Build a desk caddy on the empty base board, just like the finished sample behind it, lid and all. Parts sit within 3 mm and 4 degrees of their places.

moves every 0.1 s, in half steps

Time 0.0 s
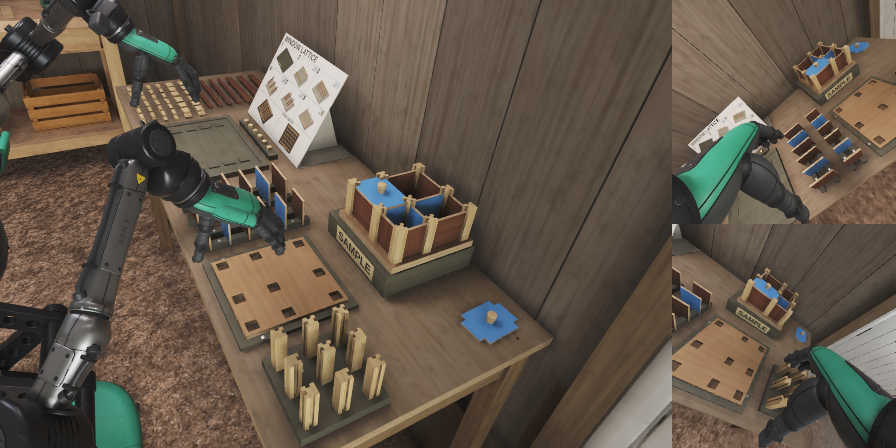C537 R467616385500600500591500540096t515488623i521606624m504606625r487607622l472604602e433608300 L418595472500600500409500459096t515512623i521394624m504394625r487393622l472396602e335586508

hold
R498494500 L498494500
R498484500e499496506 L498484500e508500500
R498470500e496488507 L496470499500500498500e511492499
R498458500500500498500e492474506 L497458497e507480496
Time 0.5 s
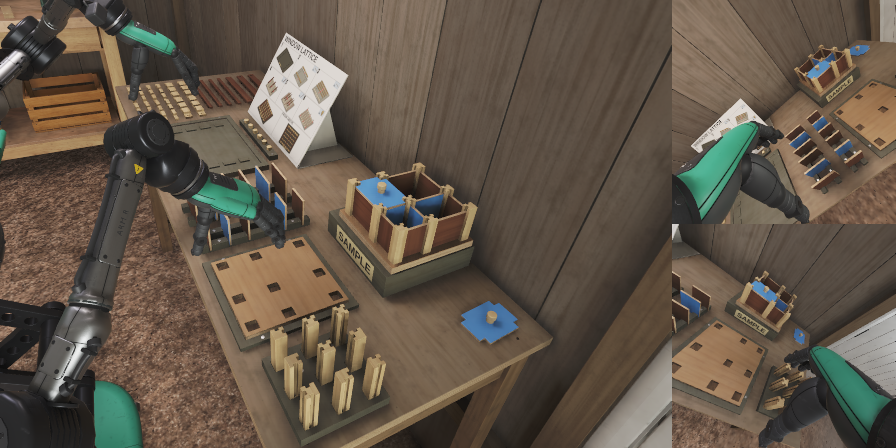C537 R467611385500600500591500540096t515488623i521606624m504606625r487607622l472604602e433607301 L417591472501600500409501459096t515512623i521394624m504394625r487393622l472396602e336585508

R496452499e492468508 L495452497e508470494
R499442498e493462511 L498444500e510464492
R500444500e493460511 L500444500e508462492
R500452500e492462506 L502452500e506464493
R500458500e491462504 L500456500e502466492
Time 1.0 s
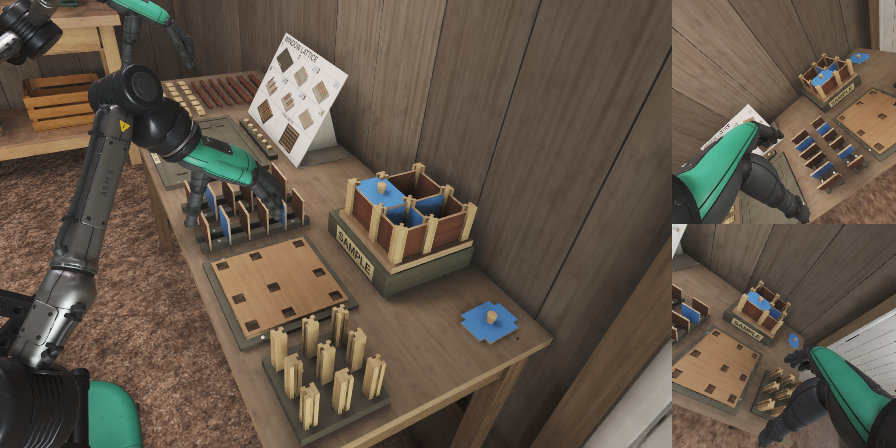C537 R466598384501600500591499541096t515488623i521606624m504606625r487607622l472604602e431597304 L417577472501600500409501459096t515512623i521394624m504394625r487393622l472396602e338576506

R500458500e491462504 L500458500e501464494
R500456500e491460504 L500456500e499462494
R500456500e491460504 L500456500e499464494
R500456500e493460504 L500454500e502462492
R500458500e493464504 L502458500e504466493
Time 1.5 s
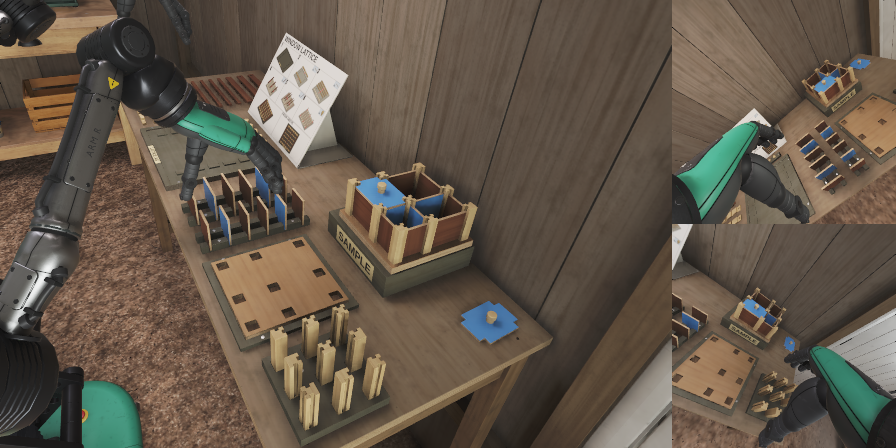C537 R466586384501600500591499541096t515488623i521606624m504606625r487607622l472604602e429587305 L417565472501600500409501460096t515512623i521394624m504394625r487393622l472396602e339567505

R500462500e493466504 L502462500e501468494
R500460500e493464504 L502460500e501466494
R500460500e495464505 L500458500e503468495
R500462500e495468505 L500462500e505472495
R502464500e494470507 L500466500e505474495
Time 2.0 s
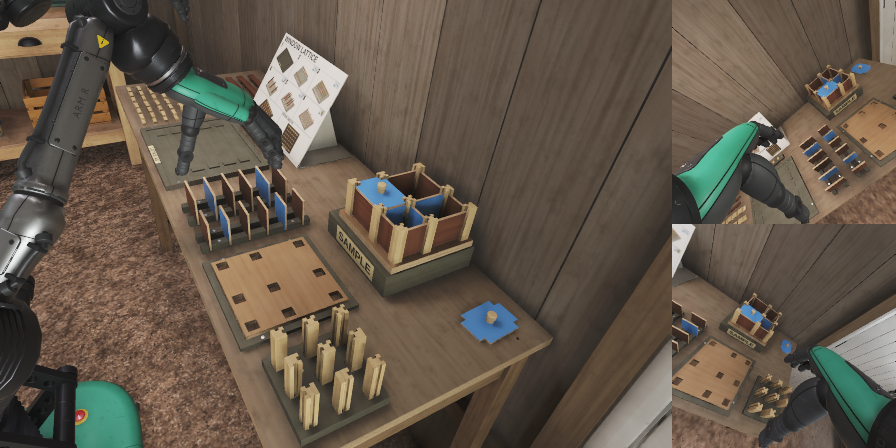C537 R466576384501600500591499541096t515488623i521606624m504606625r487607622l472604602e427578306 L417555472500600500409500460096t515512623i521394624m504394625r487393622l472396602e340558503

R502464500e494468507 L502464500e505472495
R502470500e493472504 L502468500e505474495
R500480500500500502500e495482505 L502480500e505486495
Re497496505 L500492500500500502500e509500498
hold
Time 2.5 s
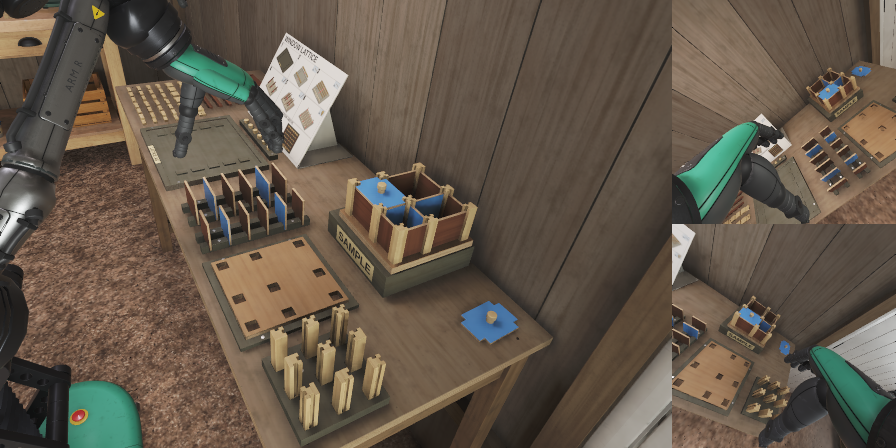C537 R467571384500600500591500541096t515488623i521606624m504606625r487607622l472604602e426572308 L417550472500600500409500459096t515512623i521394624m504394625r487393622l472396602e341554502

hold
hold
L500496500
E501501
E509516
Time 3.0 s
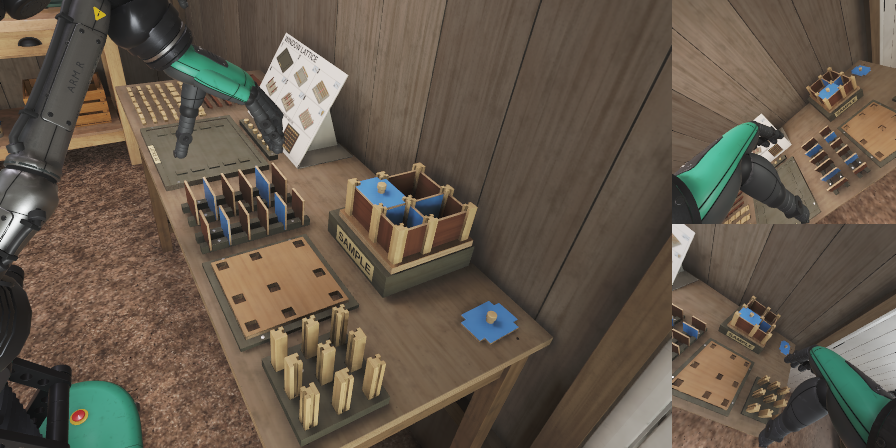C537 R467571385500600500591500541096t515488623i521606624m504606625r487607622l472604602e426573308 L418550472500600500409500459096t515512623i521394624m504394625r487393622l472396602e341554502

E524540
E538563
E541569
E531552
hold
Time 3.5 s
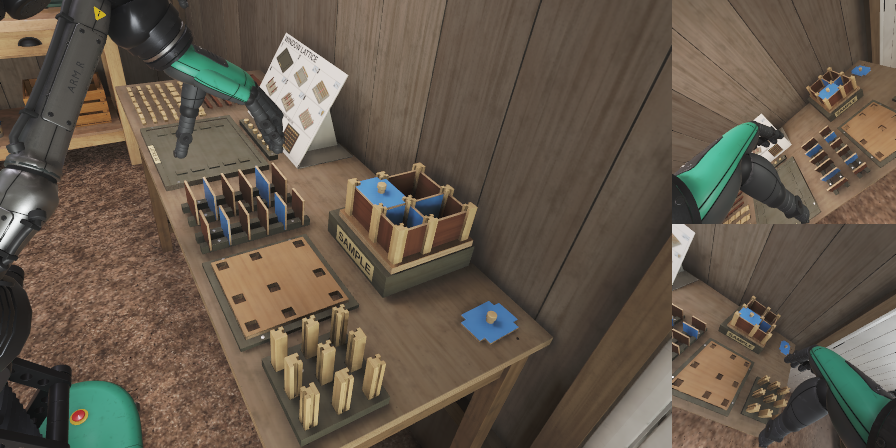C537 R467571385500600500591500541096t515488623i521606624m504606625r487607622l472604602e426573308 L418550472500600500409500459096t515512623i521394624m504394625r487393622l472396602e341554502

hold
hold
hold
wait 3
B503497501
B510491504
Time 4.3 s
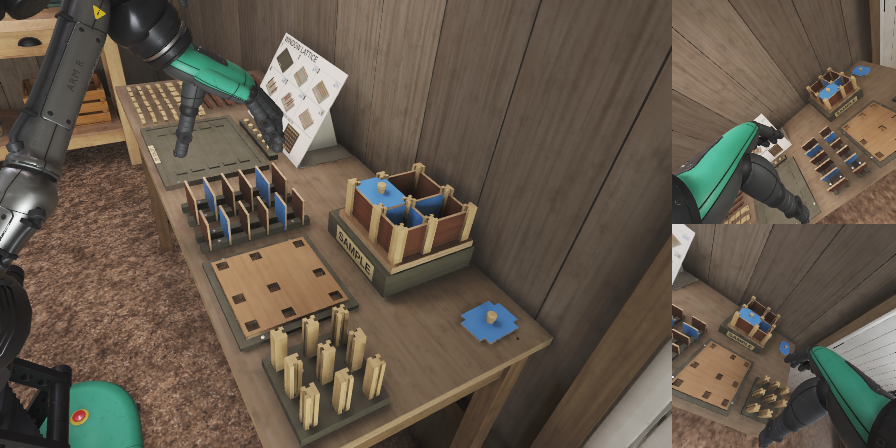C537 R467570385500600500591500541096t515488623i521606624m504606625r487607622l472604602e426573308 L418550472500600500409500459096t515512623i521394624m504394625r487393622l472396602e342554501

B518483507
L511502496500500500500 B525476510
B531470512
R511504496 B536467514
B538465515
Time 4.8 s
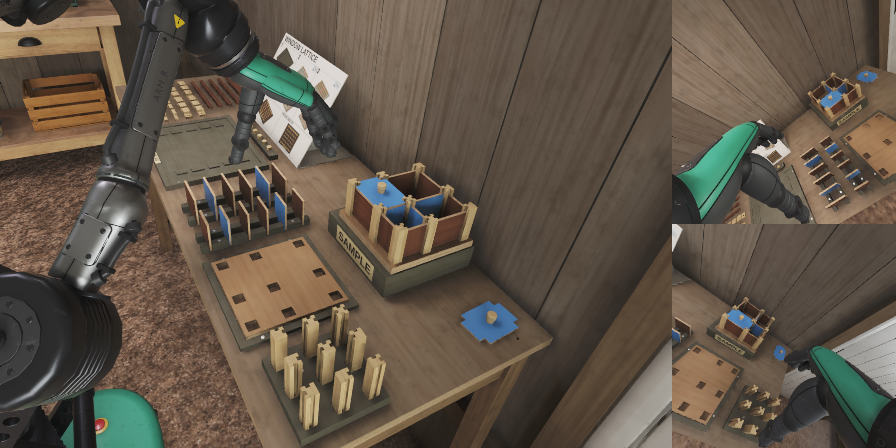C537 R487571383500600500590500544096t515488623i521606624m504606625r487607622l472604602e446573305 L434550468500600500410500456096t515512623i521394624m504394625r487393622l472396602e354555496

B538465515
B537466514
L497498501 B534468513
B529472512
B523478509
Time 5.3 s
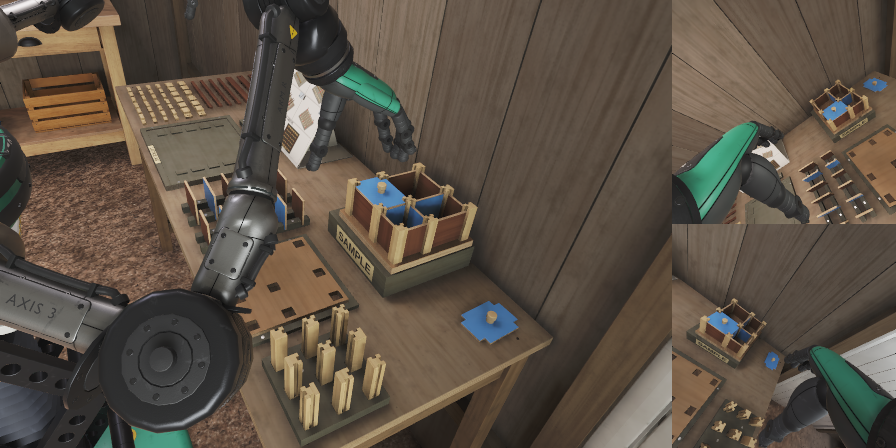C537 R510571383499600500587500549096t515488623i521606624m504606625r487607622l472604602e474573303 L453550466500600500413500451096t515512623i521394624m504394625r487393622l472396602e372554489

B516485506
B508493503
hold
hold
hold
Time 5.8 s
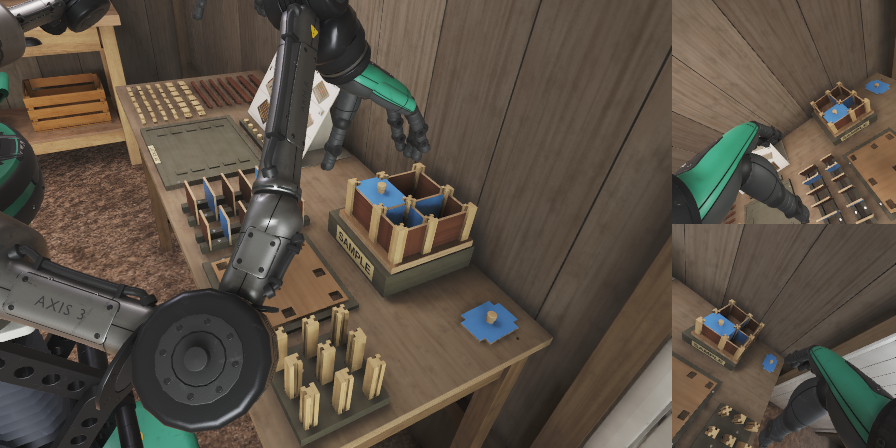C537 R512570383500600500587500549096t515488623i521606624m504606625r487607622l472604602e480573303 L455550466500600500413500451096t515512623i521394624m504394625r487393622l472396602e377554487

hold
hold
hold
hold
hold
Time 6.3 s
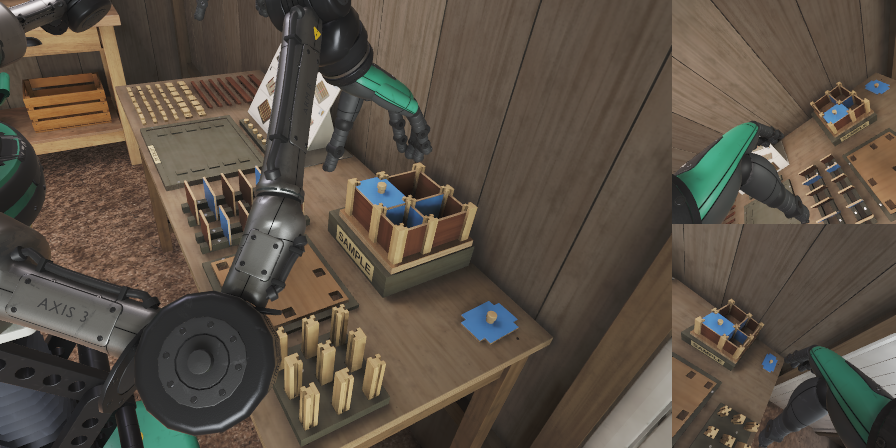C537 R513571383500600500587500549096t515488623i521606624m504606625r487607622l472604602e480573303 L456550465500600500413500451096t515512623i521394624m504394625r487393622l472396602e377554487

hold
Rm500497500
Ri498500500m500480498r500487501l500497502
Ri496500500m501453483r500460494l502476507
Ri495500500m502445459r502439468l506444494
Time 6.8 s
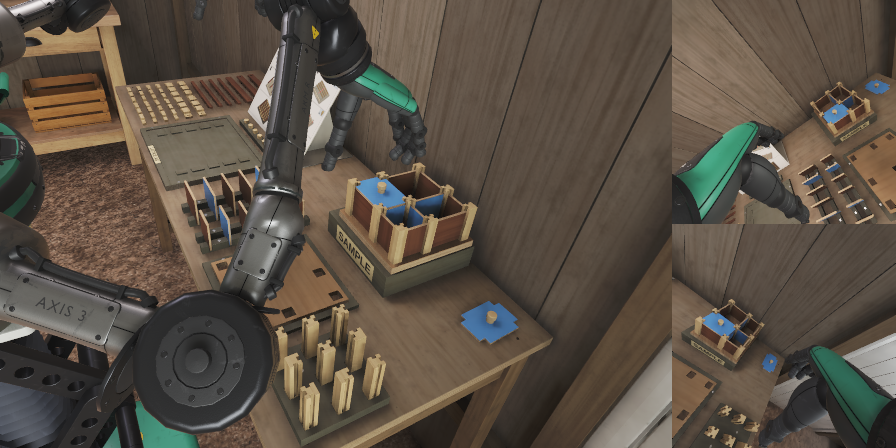C537 R513571383500600500587500549085t515488623i518605624m505569616r487577620l473588608e480573303 L456550465500600500413500451096t515512623i521394624m504394625r487393622l472396602e377554487

Rm502462454r503450451l507440465
Ri498500500m501485468r502476457l504463454
Rr501495479l501491465
Rm500499496
Rr500500495l501501495
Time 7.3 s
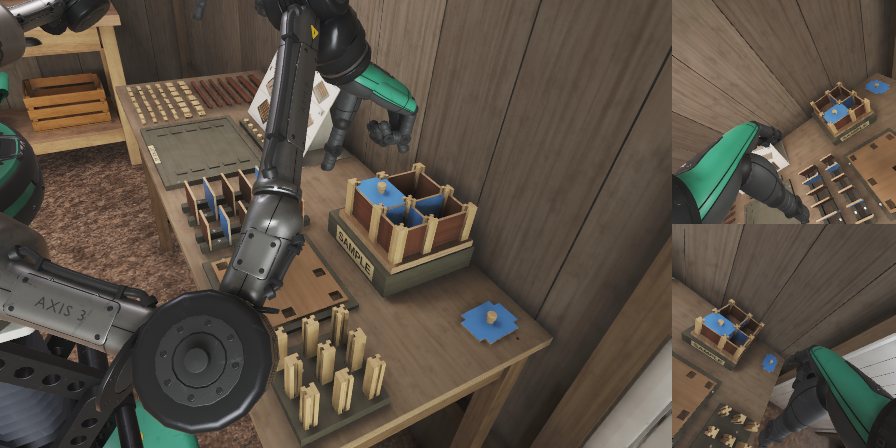C537 R513571383500600500587500549072t515488623i515605624m506543575r490539571l478539561e480573303 L456550466500600500413500451096t515512623i521394624m504394625r487393622l472396602e377554487

Rr500501495
Li501500500r500513502l500503502
Li502500500m501500500r500546492l502524507
Li502500500m502500500r502561468l506556494
Lr503549450l507560465
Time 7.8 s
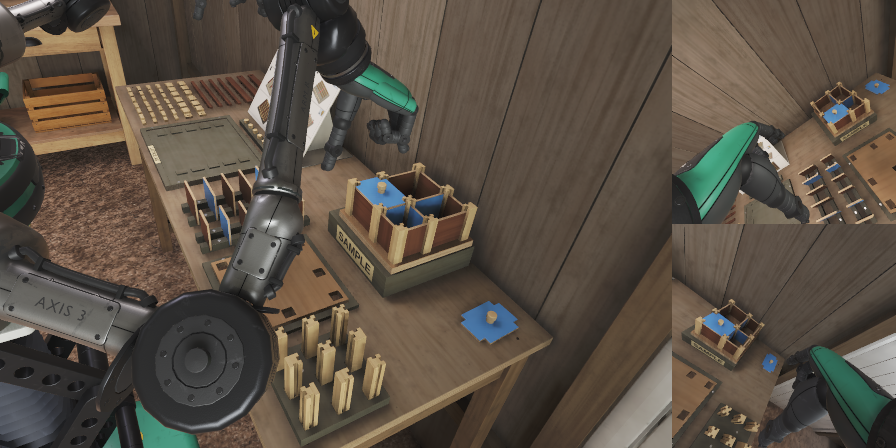C537 R513571383500600500587500549072t515488623i515606624m506543574r490540566l479539560e480573303 L456550466500600500413500451096t515512623i523395624m505394625r488450602l476440605e377554487

Lr502520455l504537454
Ll501509465
Lr500500492
Rt500501500i500499500 L500500500t500499500i501503501m500501500r500500497l501499495
R499512490500490500500t500506502i500494502 L496516502501506498500t500494501i501510501m500507500
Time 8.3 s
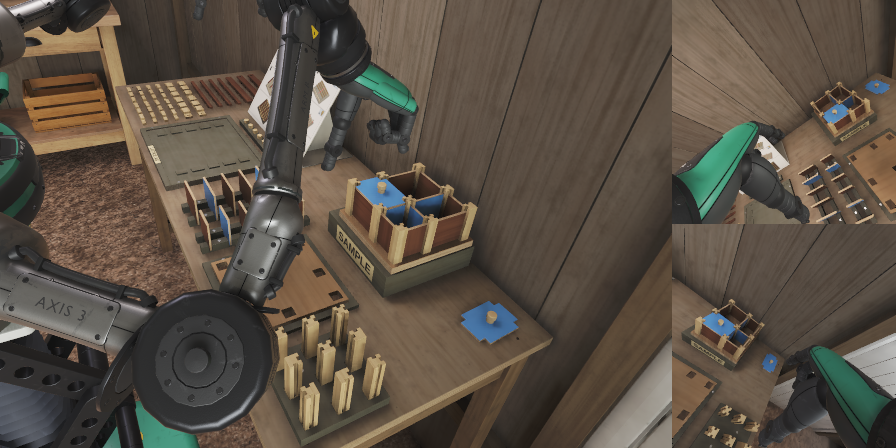C537 R513571383500600500587500550070t515489623i515604624m506543574r490540566l479539560e480573303 L456550466500600500413500451096t515511623i524396625m506394625r490460567l478461560e377554487

R499528478500478500500t500512501i500489501 L493538505502514497500t500489501i500515501m500512500
R497544468500468500500t500515501i500485501 L489564507504522493500t500485501i500512500m500512500
R497550466500462500500i500488500 L487584511503530490500t500487500i500511500m500512500
R496554463500460500500t500510500i500489500 L483598513503534490500t500488500i500511500m500512500
R498554464500462500500t500512500i500488500 L482606515502536488500t500487500i500511500m500512500
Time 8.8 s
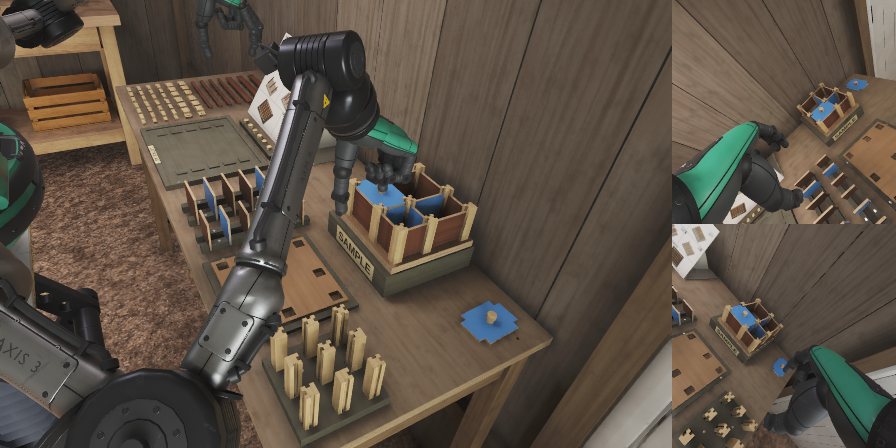C537 R512583375500600500567500574042t515507625i516585626m506543574r490540566l479539560e474577289 L453570468507600502404508473061t515492624i524418626m506414625r490460566l479461560e360564490

R497556466500462500500t500512500i500489500 L485610514502538488500t500487500i500511500m500512500
R497556466500462500500t500510500i500489500 L485610514502538488500t500489500i500512500m500512500
R498556464500462500500t500509500i500495500 L485608514500538488500t500491500i500513500m500512500
R500556463500462500500t500507500i500495500 L485608514498538487500t500491500i500506500m500512500
R499556465500460500500t500505499i500492499r500500499 L487610515498538487500t500490500i500506500m500505500
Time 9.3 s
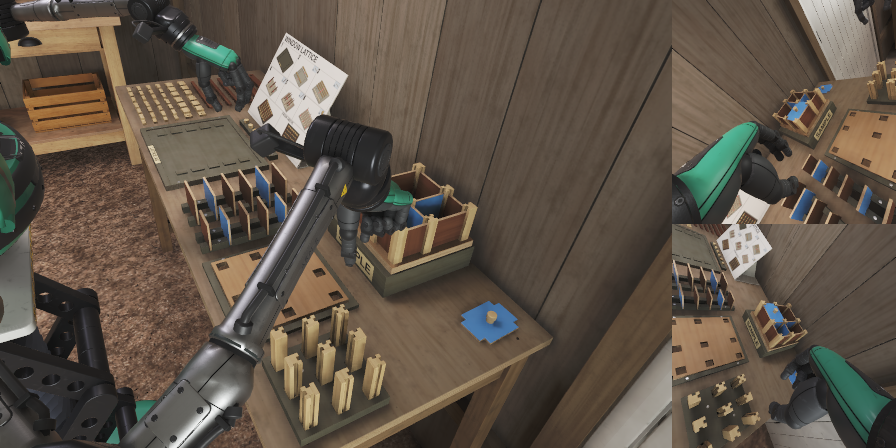C537 R512598366501600500539500592021t515522625i516572626m506543574r490540566l479539560e465578276 L449599472518598498402518507027t515475625i524433626m506433625r490460566l479461560e335565487

R498556467500460500500t500499500i499499500r500500499 L487610515498538487500t500497500m500505500
R498556467497462501500t500504499i500495499 L489610515496538486500t500496500
R497558468497462501500t500501500i500502500r500500501 L491610516496536486500t500497499i500503499m500504499
R498560471500460500500t500501500i500501500 L493606512496536486500t500499500i500501500m500501500
R498560471500460500500 L495600509497536489500t500499500i500499500e524542502
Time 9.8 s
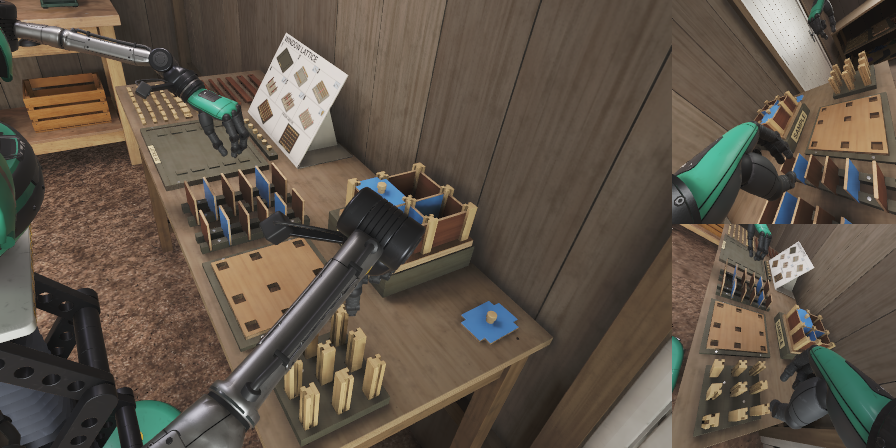C537 R511613358501600500504500600018t515524624i516570625m506543574r490540567l479539560e460579271 L447627475527596488412529537018t515470624i524437625m506437625r490460566l479461560e332568485

R499560474500460500500 L497586505497530489500i500499500
R498562476500462500500 L499564502498524492500
R498562480500462500500 L498544499499514495500
R497562482497460501500 L500524500499506497500
R498560487500462500500 L500512500
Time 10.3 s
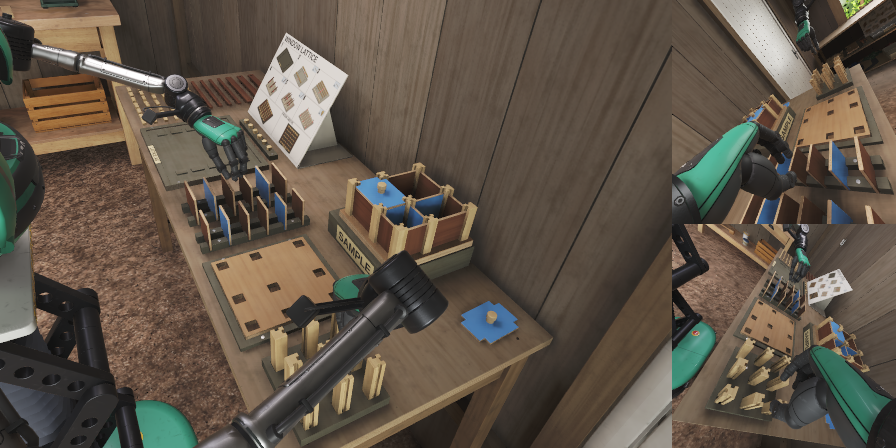C537 R511629352501600500470501595018t515523624i516570625m506543574r490540567l479539560e460584273 L446641475529594482420534549018t515470624i524437625m506436625r490460566l479461560e337577485

R499558490500464500500
R500550493500470500500
R499540497498476499500
R500528500498486499500
R500520500
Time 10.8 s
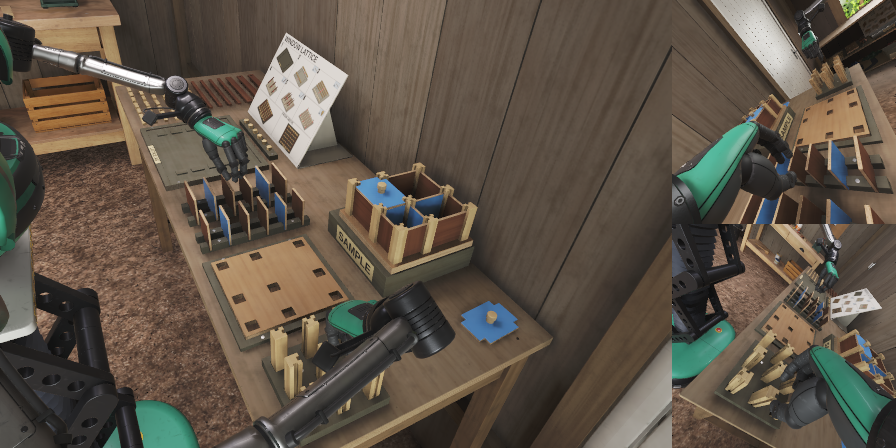C537 R511640351501600500451501587018t515523624i516570625m506543574r490540567l479539560e462590279 L446641475529594482420534549018t515470624i524437625m506436625r490460566l479461560e337577485

hold
hold
R500500500
hold
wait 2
R501520503502502501500
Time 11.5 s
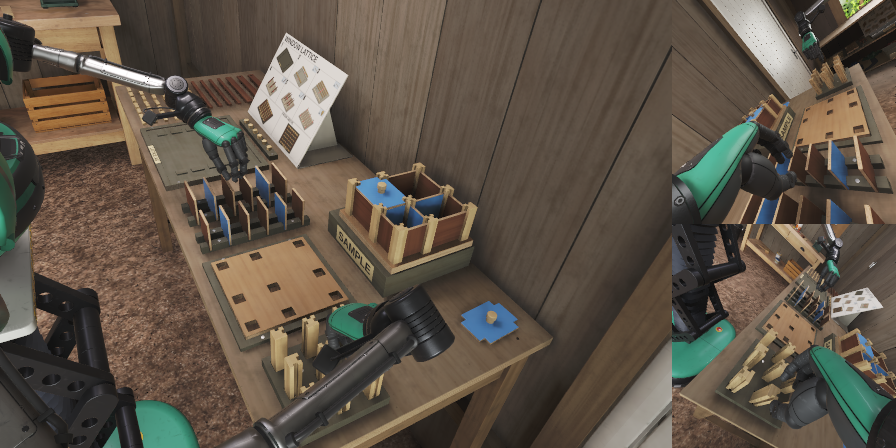C537 R511641351501600500451501587018t515523624i516570625m506543574r490540567l479539560e462591279 L446641475529594482420534549018t515470624i524437625m506436625r490460566l479461560e337577485

R501540503503502502500
R501544503503502502500
R502534501t500502500i500498500
R500522500t500505499i500495499r500500499
R498512499t500501500i500499500
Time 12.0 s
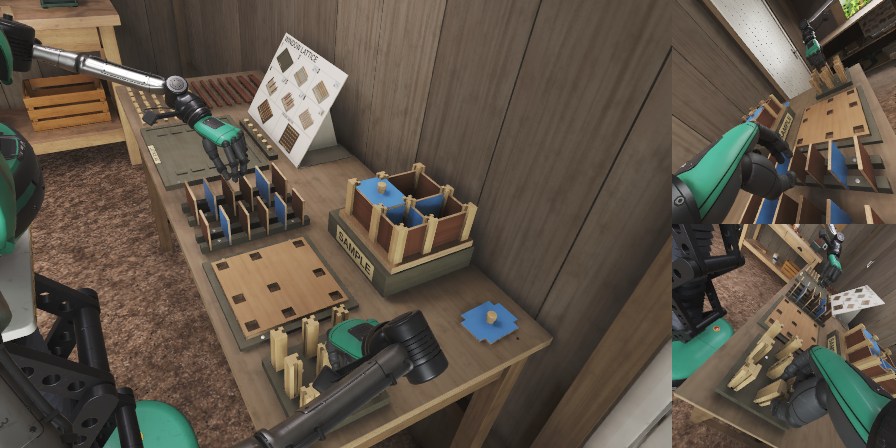C537 R511650352500600502452499588014t515526624i516567625m506543574r490540566l479539560e461594281 L446641475529594482420534549018t515470624i524437625m506436625r490460566l479461560e337577485

Rt500505499i500495499
R500500500t501511498i501490498m500500497r500500497l500500498
Rt500502500i500498500m500501500r500501500l500500499
Rt501513496i502487496m500500499r500501499l500500499
Rt503527489i505473488m500500497r500501498l500501498
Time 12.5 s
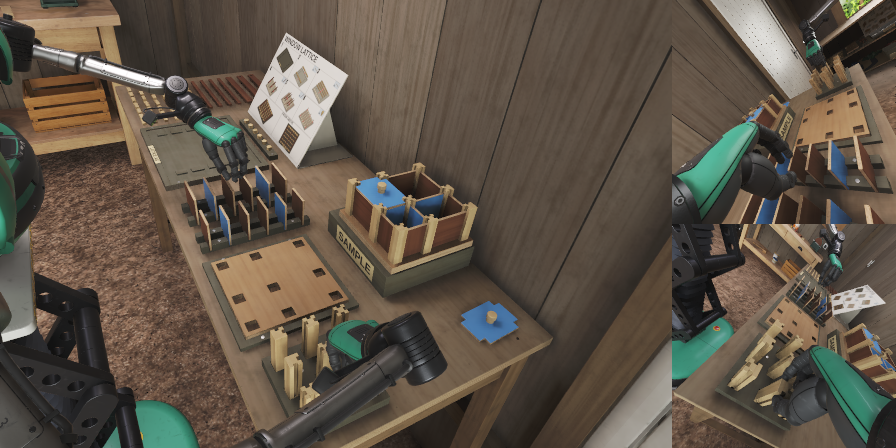C537 R511650352500600501452499588006t516532623i516563624m506543573r490541565l479539558e461594281 L446641475529594482420534549018t515470624i524437625m506436625r490460566l479461560e337577485

Rt504536482i506465481r500500497l501500497
R500498500m500500497r500500497l501501497
R500494500t504536482i507465481m500500497r500500497
R500488500m500500497r500500497l500500498
R500480500m500500497l500500498
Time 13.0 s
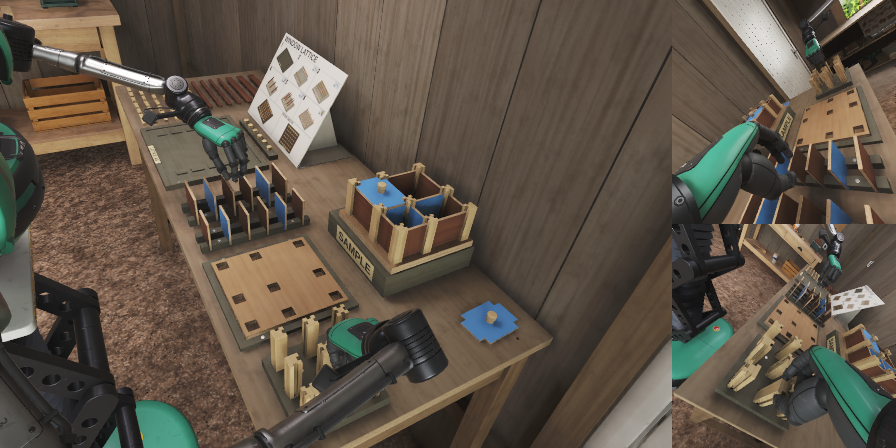C537 R511649352500600502452499588004t515533623i516562624m506543567r490541560l479540554e461594281 L446641475529594482420534549018t515470624i524437625m506436625r490460566l479461560e337577485

R500472500m500500497r500501497l500500498
R500460500500506500500e500478484
R500448500503516499500m500501498r500501498l500501498
R498428503503524499500
R496416511503530499500m500501498r499501498
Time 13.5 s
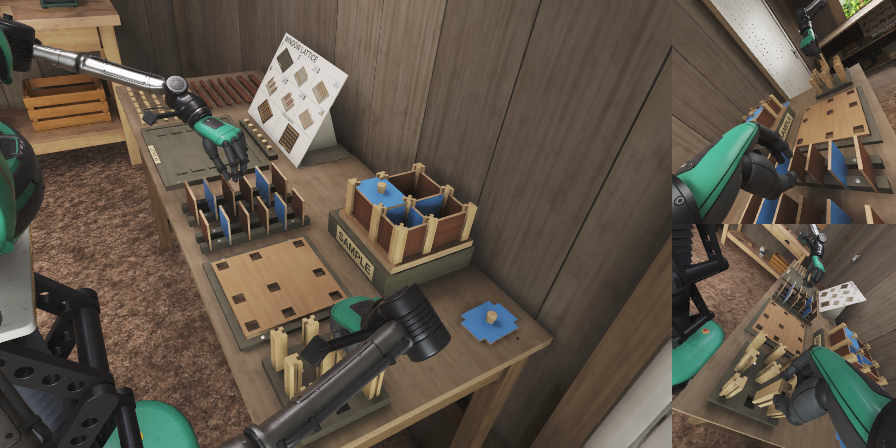C537 R511635353501600502463498593005t515533623i516562624m506544564r490542557l479541551e460589276 L446641475529594482420534549018t515470624i524437625m506436625r490460566l479461560e337577485

R489414535503534499500
R481426561503536499500
R476448586504536498500
R474468598504536498500
R471486603505536499500
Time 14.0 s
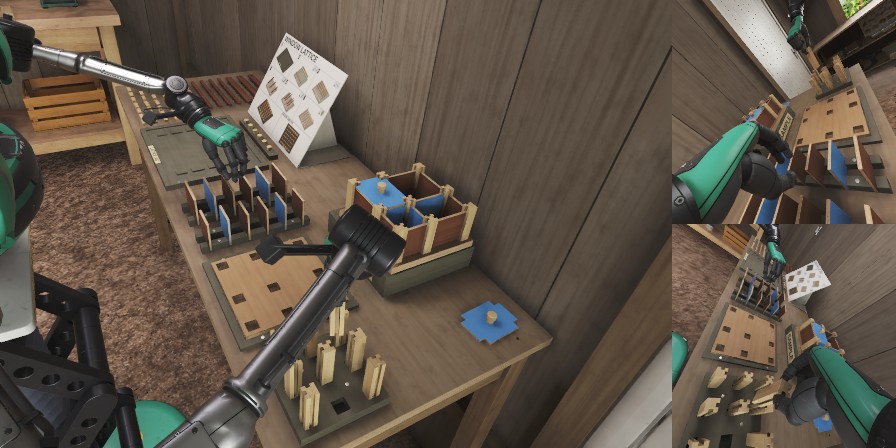C537 R506621371503600504494496600005t515533623i516562624m506545563r490542556l478541551e462586276 L446641475529594482420534549018t515470624i524437625m506436625r490460566l479461560e337577485

R470498605504538498500
R469504607504538498500
R469504607504538498500
R470506605504536498500
R470506605502536497500
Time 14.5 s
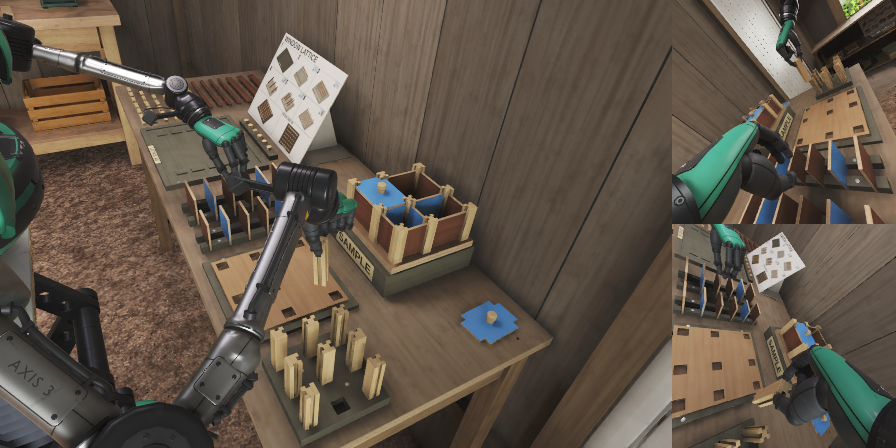C537 R499622399506600505527493596005t515533623i516562624m506545563r490542556l478541551e467596292 L446641475529594482420534549018t515470624i524437625m506436625r490460566l479461560e337577485

R469506607502538497500
R469506607501538494500
R469508607501538494500
R470508605500538496500
R470512605500538496500t506536482r500501500l500501500
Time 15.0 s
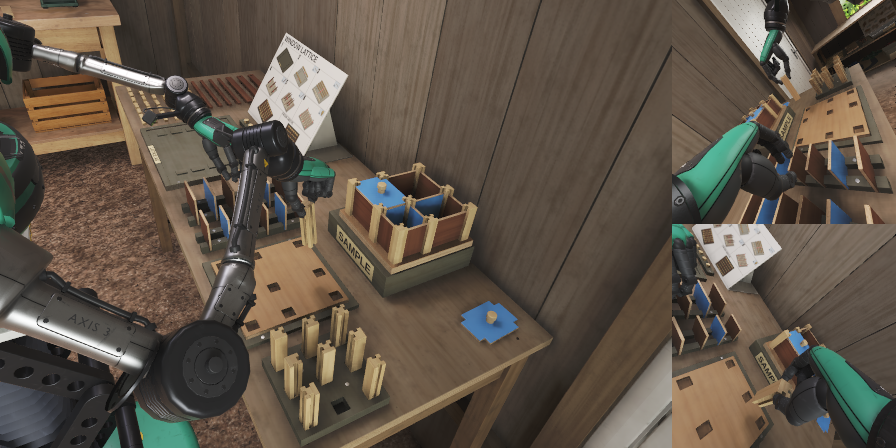C537 R491623426511599503557491582005t515533623i516562624m506545563r490542556l478541551e467604321 L446641475529594482420534549018t515470624i524437625m506436625r490460566l479461560e337577485

R470516605500536496500
R470528600500536496500e471500615
R471540594499538497500e463496608
R479558578498536496500
R482572559498532496500
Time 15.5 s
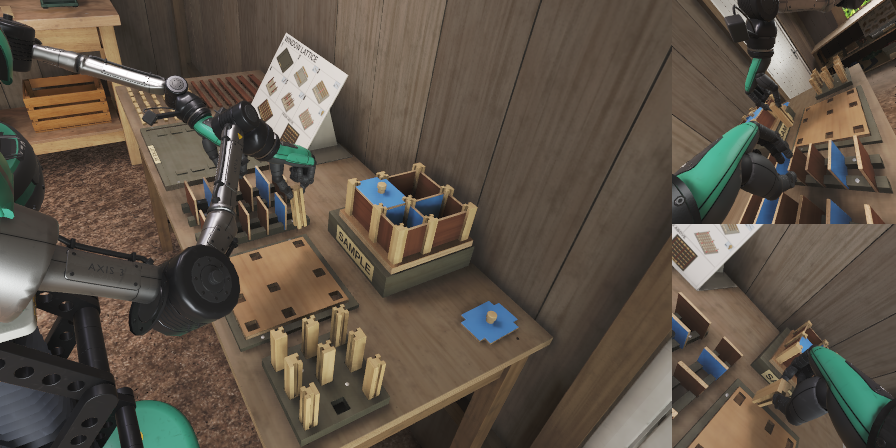C537 R485633450514599499579489560005t516533623i516562624m506545563r490543556l478542551e460605349 L446641475529594482420534549018t515470624i524437625m506436625r490460566l479461560e337577485

R490572533499528495500
R495562513499522497500e481500526
R499544502e498496508
R501524498500504500500e506494501
R501510498
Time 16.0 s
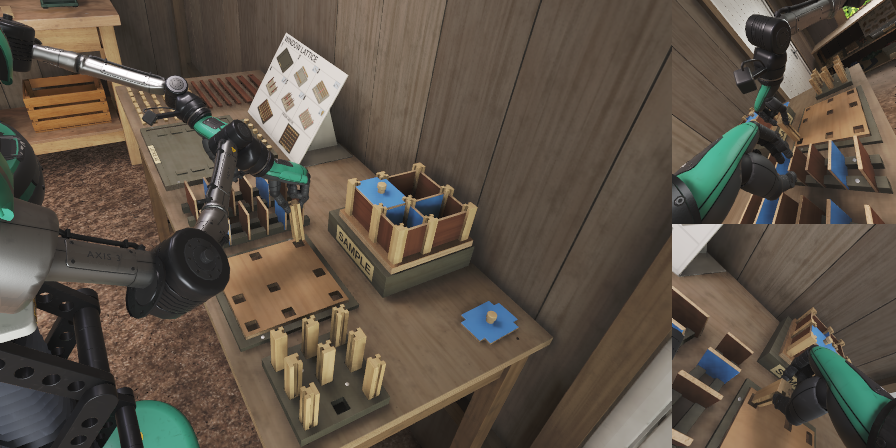C537 R484644453515599497586488549005t516533623i516562624m506545563r490543556l478542551e455604356 L446641475529594482420534549018t515470624i524437625m506436625r490460566l479461560e337577485

hold
hold
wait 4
R499502497
R501504498501500498500
R501508498
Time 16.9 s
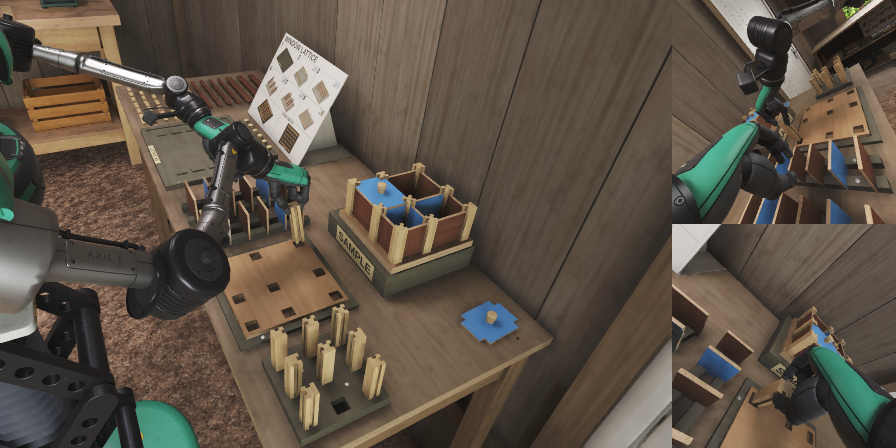C537 R484645453516599497586488549005t516533623i516562624m506545563r490543556l478542551e455604356 L446641475529594482420534549018t515470624i524437625m506436625r490460566l479461560e337577485

R500508500
R498508499
R497508501
R498508499
R499504502e504494500
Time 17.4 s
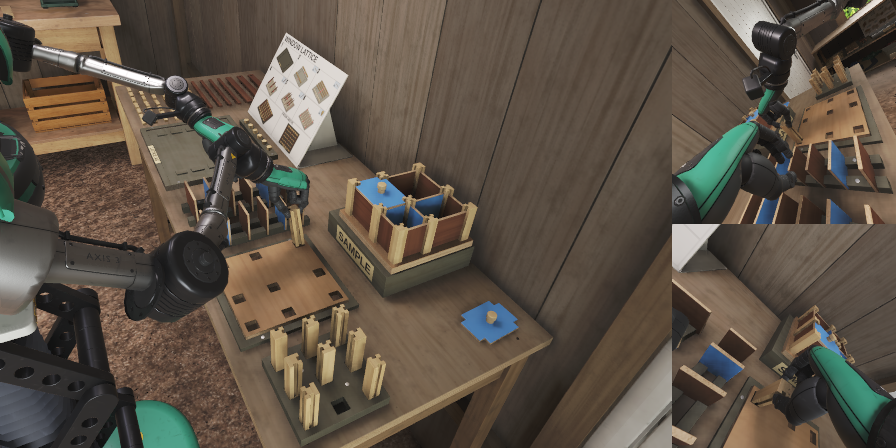C537 R484647453516599497586488549005t516533623i516562624m506545563r490543556l478542551e455605356 L446641475529594482420534549018t515470624i524437625m506436625r490460566l479461560e337577485

R497502501e509488501
R495500501e511488502
R496502500e507494500
R504504498501500505500e506498497
R509504496503500511500
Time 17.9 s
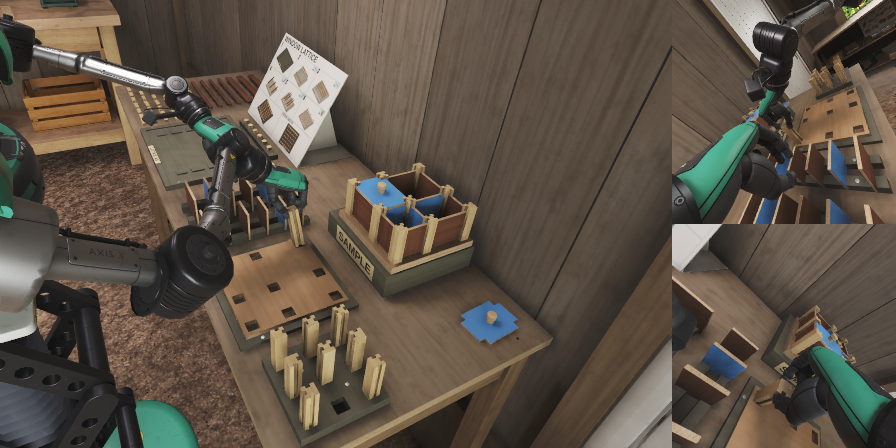C537 R484648453515599497586488549005t516533623i516562624m506545563r490543556l478542551e457603356 L446641475529594482420534549018t515470624i524437625m506436625r490460566l479461560e337577485

R514506496504500514500
R512506495502500513500
R512506495503500511500
R511506497503500511500
R511506497503500511500
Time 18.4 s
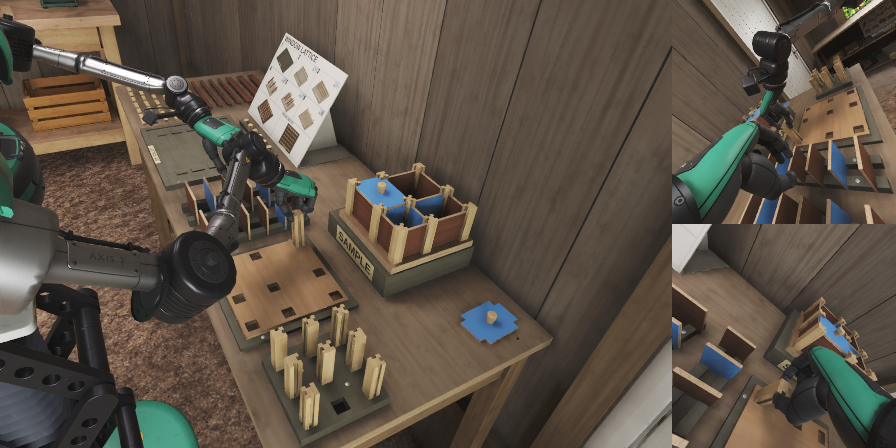C537 R486650452504600500587496549005t516533623i516562624m506545563r490543556l478542551e458603354 L446641475529594482420534549018t515470624i524437625m506436625r490460566l479461560e337577485

R506504497502500508500
hold
R500500500
hold
hold
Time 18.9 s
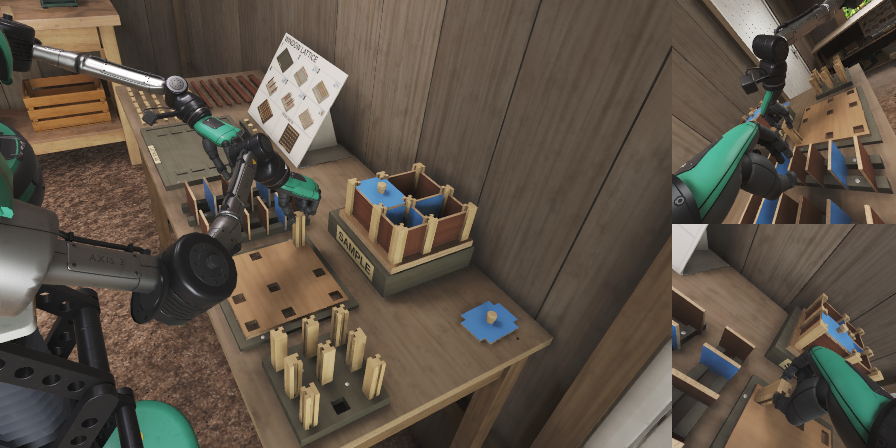C537 R487650452501600501587499549005t516533623i516562624m506545563r490543556l478542551e458603353 L446641475529594482420534549018t515470624i524437625m506436625r490460566l479461560e337577485

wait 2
Rt503519493i503481493
Rt499500500i500499500
Rt500499500i500501500
Rt500499500i500501500
Rt500499500i500501500
Rt500498500i500502500
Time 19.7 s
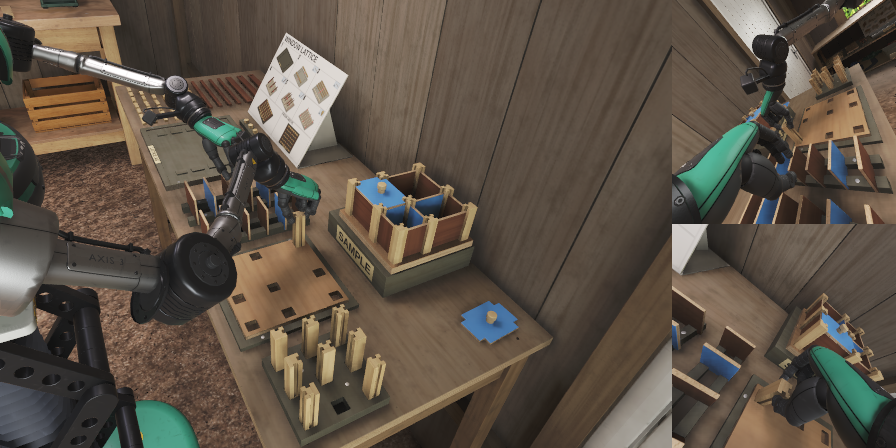C537 R487650452501600501587499549010t515530623i516565625m506545563r490543556l478542551e458603353 L446641475529594482420534549018t515470624i524437625m506436625r490460566l479461560e337577485

Rt500492500i499506500m500499504r500498503l501498502
Ri499507500m500499506r500497504l500499503
Rt500495501i499504501m500500506r500498507l501498505
R500500500i500500501m500500506l500500504
R500496500m500500506r500500504l500500502
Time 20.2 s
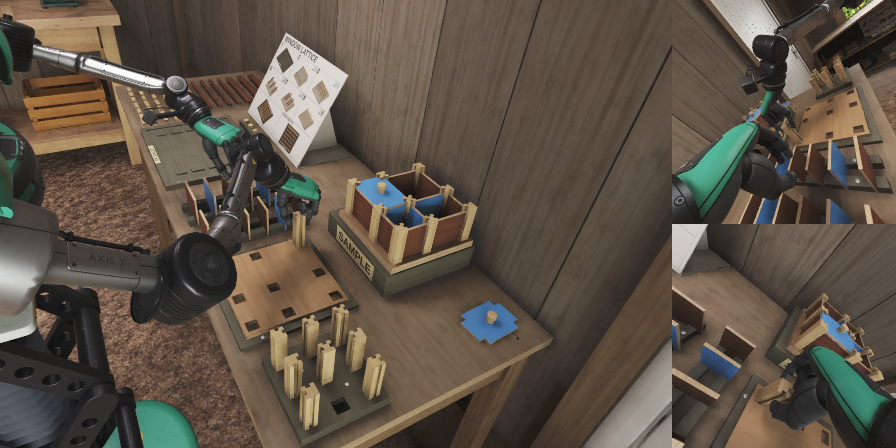C537 R487650452501600501587499549019t515523624i515571626m506544571r490540563l478540556e458603353 L446641475529594482420534549018t515470624i524437625m506436625r490460566l479461560e337577485

R500488500i500499500m500499504l500500502
R501474498m500500502r500500502
R501462498m500500501r500500502
R502456485l500500501
R505460459
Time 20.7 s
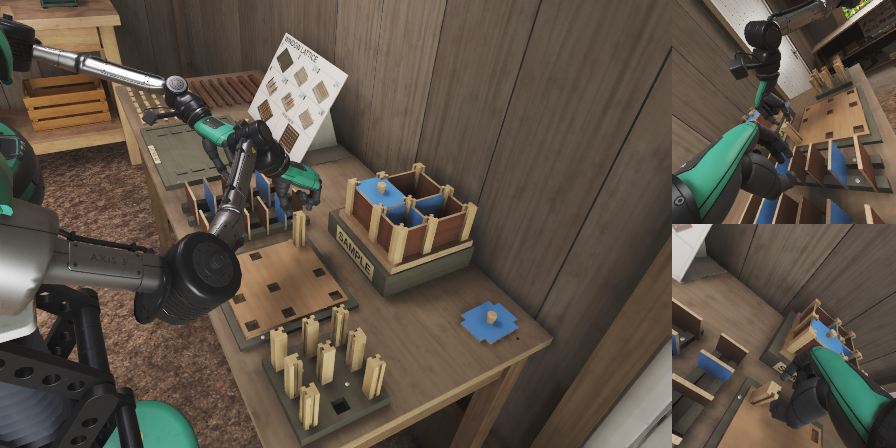C537 R487642450501600501587498549019t515523624i515571626m506543574r490540566l478540558e460602352 L446641475529594482420534549018t515470624i524437625m506436625r490460566l479461560e337577485

R509472429l501500501
R512486403e528514410
R513496390l501499501e526514395
R515500386e520510389
R515502386
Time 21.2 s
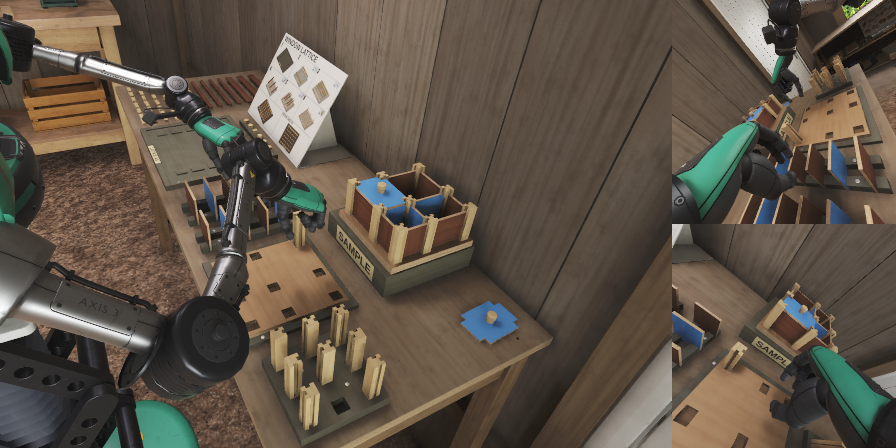C537 R490640424501600502587498549019t515523624i515571626m506543574r490540566l479539560e466606329 L446641475529594482420534549018t515470624i524437625m506436625r490460566l479461560e337577485

R515502386
R513502385497500501500
R513502385
R515502386
R516502384e489458383
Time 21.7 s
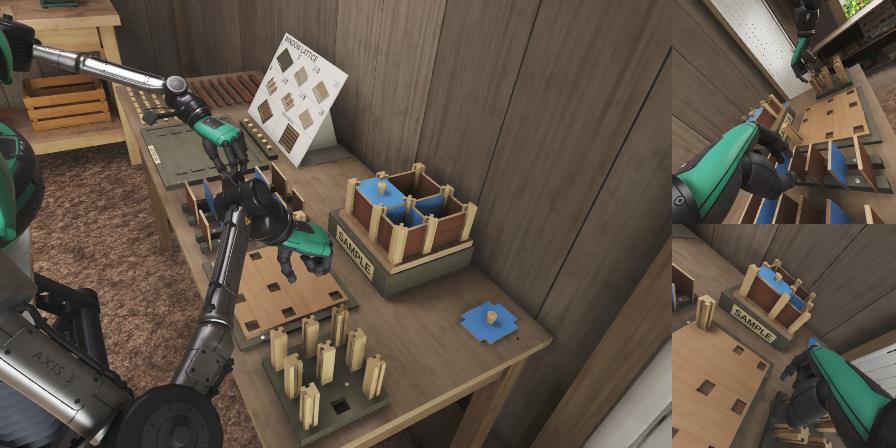C537 R493640395501600501587498549019t515523624i515571626m506543574r490540566l479539560e464603300 L446641475529594482420534549018t515470624i524437625m506436625r490460566l479461560e337577485

R515502386e485444385
R515502386
R515500386
R515500386
R514500388
